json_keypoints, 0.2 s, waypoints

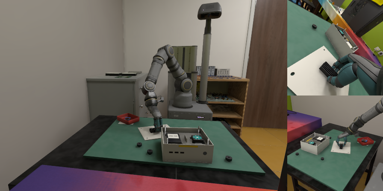R 472 -140 689, 0 0 -100, 89 45 0, 17, tips 13 24 104, 20 54 105, 5 54 105. Base. Camera 1182 -65 1010, -96 -19 -21, -20 98 0
{"arm": {"points": [471.7, -139.5, 809.1, 455.4, -148.1, 689.1, 488.2, -131.4, 689.1], "thumb": [12.8, 24.5, 104.0], "index": [19.6, 53.9, 104.8], "middle": [5.0, 53.9, 104.8]}, "base": [0.0, 0.0, 0.000]}

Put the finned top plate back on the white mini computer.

{"arm": {"points": [471.8, -140.2, 809.3, 462.1, -144.5, 689.2, 481.7, -134.9, 689.3], "thumb": [15.9, 48.3, 94.2], "index": [17.9, 41.6, 100.9], "middle": [4.4, 41.6, 99.0]}, "base": [-0.3, 0.9, 0.000]}
